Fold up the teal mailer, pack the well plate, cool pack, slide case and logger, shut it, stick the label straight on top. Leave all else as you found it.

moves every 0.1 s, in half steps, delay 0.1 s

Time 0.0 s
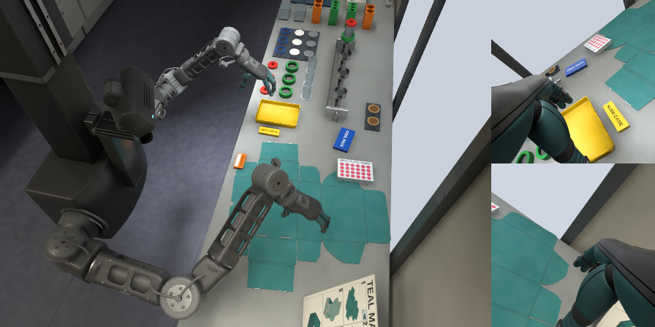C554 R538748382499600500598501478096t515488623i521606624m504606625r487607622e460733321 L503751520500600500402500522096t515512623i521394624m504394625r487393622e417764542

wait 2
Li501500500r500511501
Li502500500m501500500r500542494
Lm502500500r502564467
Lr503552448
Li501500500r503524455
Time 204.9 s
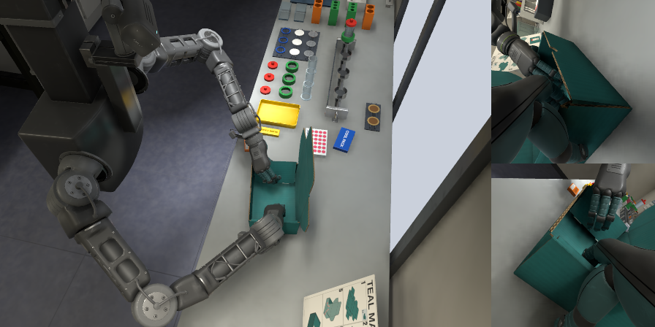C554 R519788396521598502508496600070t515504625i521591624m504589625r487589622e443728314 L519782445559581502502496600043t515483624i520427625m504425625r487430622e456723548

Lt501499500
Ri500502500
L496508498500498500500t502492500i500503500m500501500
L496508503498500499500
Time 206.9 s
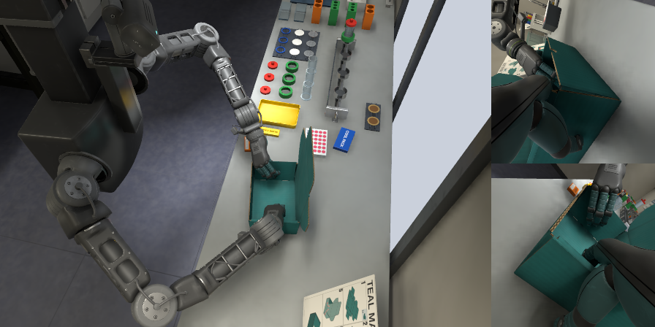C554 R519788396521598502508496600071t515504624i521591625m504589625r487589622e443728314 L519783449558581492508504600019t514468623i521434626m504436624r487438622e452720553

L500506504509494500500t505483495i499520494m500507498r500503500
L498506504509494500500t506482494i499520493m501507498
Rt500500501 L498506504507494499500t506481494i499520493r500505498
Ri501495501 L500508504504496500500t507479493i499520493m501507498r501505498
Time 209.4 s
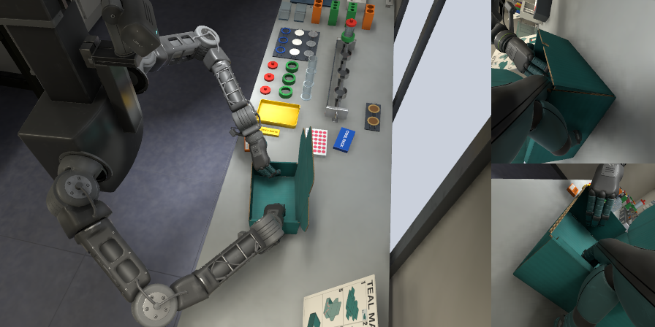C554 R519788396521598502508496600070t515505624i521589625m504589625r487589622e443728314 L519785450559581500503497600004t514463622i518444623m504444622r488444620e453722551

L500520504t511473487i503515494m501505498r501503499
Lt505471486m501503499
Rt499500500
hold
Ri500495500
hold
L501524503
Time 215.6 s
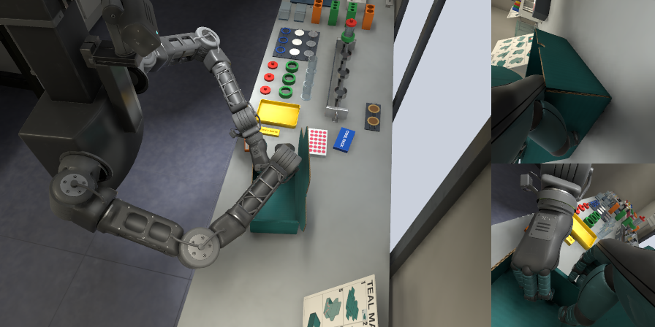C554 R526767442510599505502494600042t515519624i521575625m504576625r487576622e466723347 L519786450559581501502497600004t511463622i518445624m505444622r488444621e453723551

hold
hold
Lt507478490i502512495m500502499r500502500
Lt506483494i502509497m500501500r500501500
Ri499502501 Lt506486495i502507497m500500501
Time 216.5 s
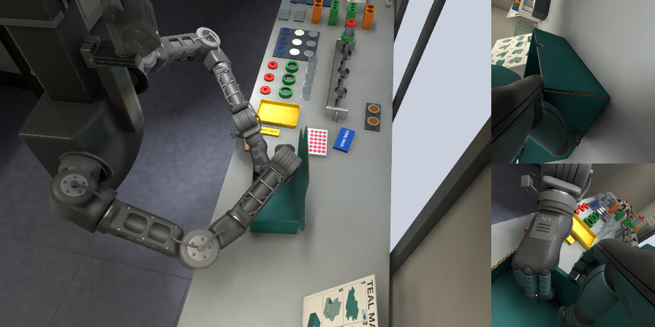C554 R526767442510599506502494600043t515519624i521577625m504576625r487576622e466723347 L519787450558581501502497600006t512465622i521445624m505443623r488444621e453723551

Lm500499500r499500500
Ri500499501 Lt503494498i500502499r499500500
Lt501498500i500501500r501500500
Lt500501500i500499500r501499500
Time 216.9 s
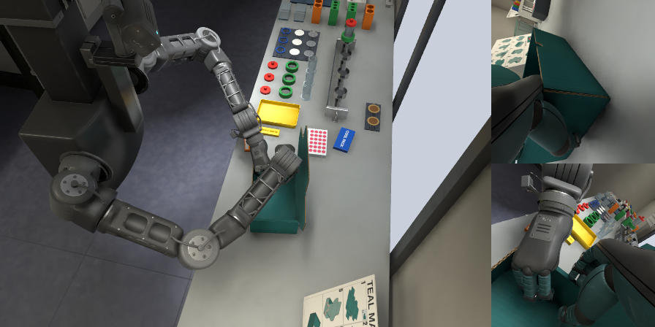C554 R526767442510599506502494600043t515519624i521577625m504576625r487576622e466723347 L519787450557582501502497600007t512465623i521445624m505442623r487444621e453723550

Ri499498501 Lt500503500i500497500m500497500r501497500
L499528506500500496500t500504500i500494500m500495500r500494500
Lt502511500i500487501m500489501r500485500
Lt503511501i500487501m500489501r499487501
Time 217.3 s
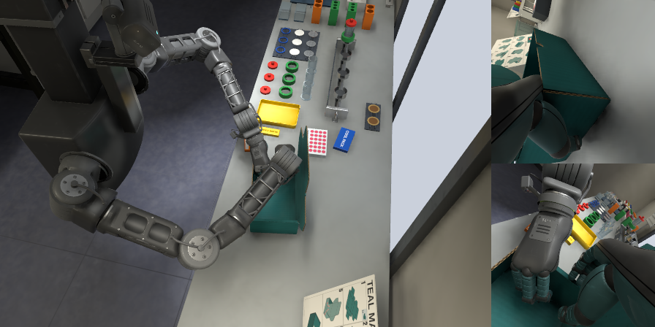C554 R526767442510599506502494600043t515519624i521577626m504576625r487576622e466723347 L519788450556583500503498600019t512471623i521438624m505436624r488437621e453723550

Ri499497501 Lt503508501i500490501m500492501r499490501
Lt502503501i500494501
Li501495501
R497534489488502501500i500497500 Lm499499501
R497514489 Li501495501
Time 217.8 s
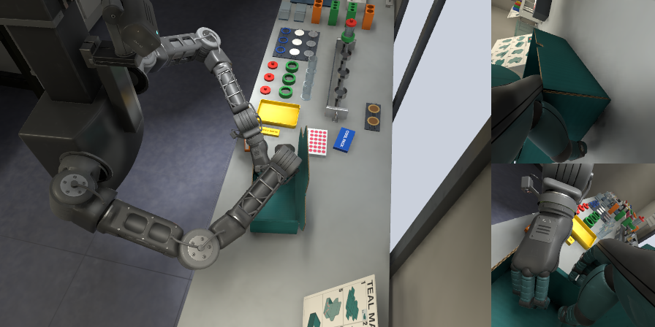C554 R526767442510599506502494600042t515519624i521576626m504576625r487576622e466723347 L519788450556583500502498600035t515479624i521430625m505429625r487427622e453723550

R495492488e505480494
R491474478 Li501495501
R491458466 L498526508i501494501
R486462436498500499500i500501499 L498512508501502498500
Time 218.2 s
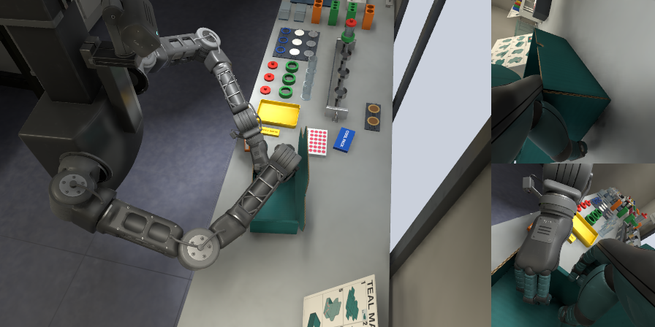C554 R525763438510600502503498600041t515519624i521574626m504576625r487576622e467719343 L519788450557582500502498600036t515479624i521429625m504428625r487427622e453723550

R481472409 L497498510500502500500i501494501
R477486396499500493500i500502500 L496484507498502499500
R475496395500500487500e447494403 L498470504497502501500i500500501
R473508396499500479500 L501462503498502504500i499503500
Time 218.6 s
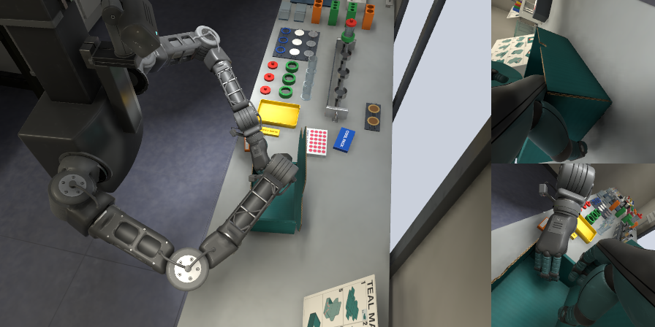C554 R522758422513599501503499600042t515519624i521575625m504576625r487576622e461719330 L518786451555583500503498600038t515479624i522424626m504428625r487427622e453721552

R474516394499500475500 L500460500497502505500i499504499
R469522394499500475500 L500450500498500512500
R472522402499500475500 L504434502501500521500
R484514440499500484500 L508418502501500528500
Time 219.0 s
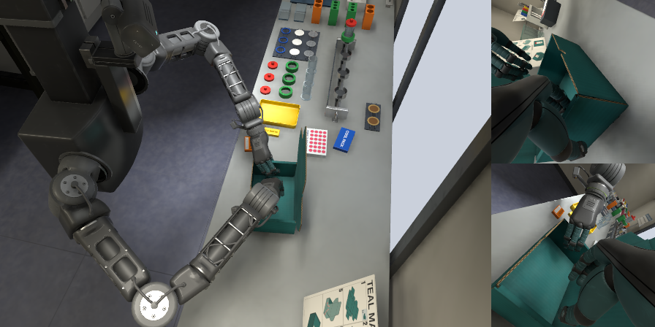C554 R516760399530595501503498600042t515519624i521575626m504576625r487576622e444718309 L518777451551586498504500600036t515479624i521428625m504428625r487427622e454716553

L508416502501500530500
R502500501 L506444501501500521500
R501502503500500500500 L502480501
hold
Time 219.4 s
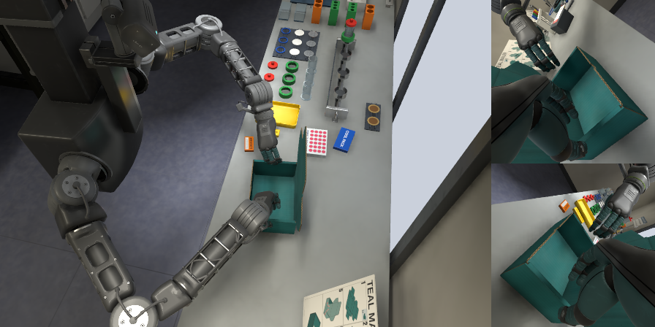C554 R514761392537593500503498600042t515519624i521575626m504576625r487576622e437718303 L518761451534594498504500600036t515479624i521428625m504428625r487427622e458710552

hold
hold
hold
R502502501
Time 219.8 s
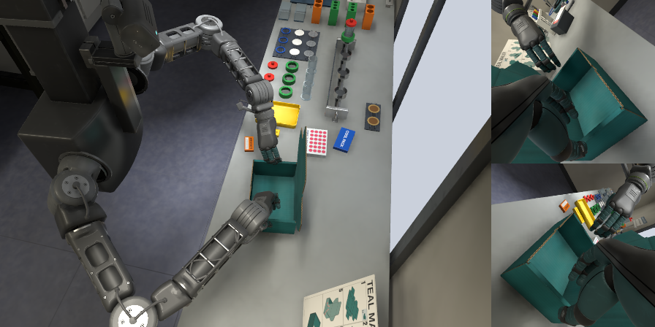C554 R514762392537593500503498600042t515519624i521575626m504576625r487576622e437718303 L518761451534594499504500600036t515479624i521428625m504428625r487427622e458710552

R504502502 L501504498
hold
hold
hold
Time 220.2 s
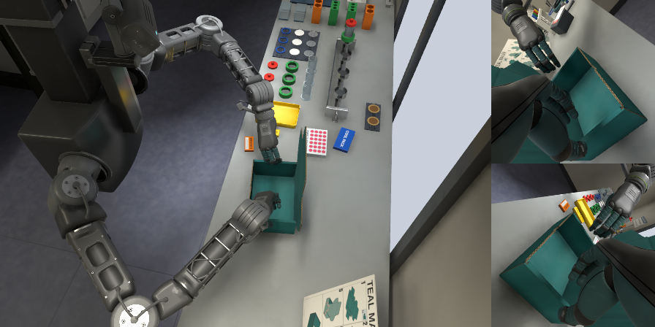C554 R514762392537593500503499600042t515519624i521575626m504576625r487576622e437718304 L518761451534594499504500600036t515479624i521428625m504428625r487427622e458710552

B500501499
B501509491
B502522479
B503532471
B502529474
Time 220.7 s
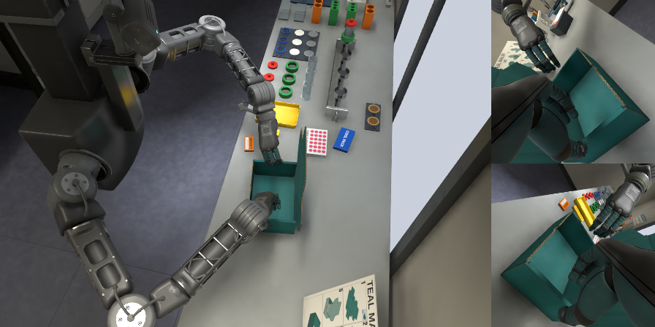C554 R514762392537593499506499600042t515519624i521575626m504576625r487576622e435718306 L519761450533594497507500600036t515479624i521428625m504428625r487427622e463710554

B501516486
hold
hold
R499500497
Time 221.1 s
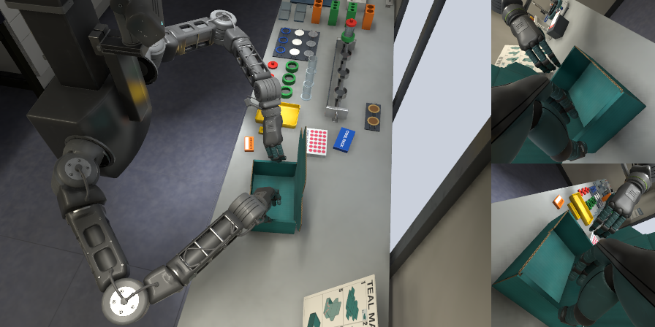C554 R514762395537593497511498599042t515519624i521575626m504576625r487576622e430718312 L522761453533594496512500599036t515479624i521428625m504428625r487427622e470710558

hold
hold
hold
hold
